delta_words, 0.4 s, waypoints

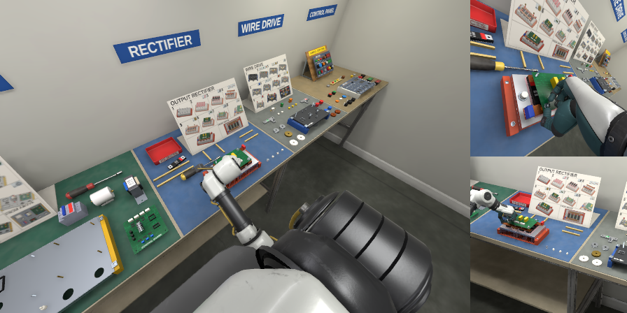R -33 618 452, 0 100 9, 4 -9 100, 6, tips 17 32 106, 18 62 108, 7 44 74, -10 40 66, -22 39 60. Base. Head -39 48. Camera 698, 0 75 67, 100 0 0

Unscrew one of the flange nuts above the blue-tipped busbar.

R right 1 down 1 tipaway 0 close 5t500502500i501494500m500500499l500499499 B500500500
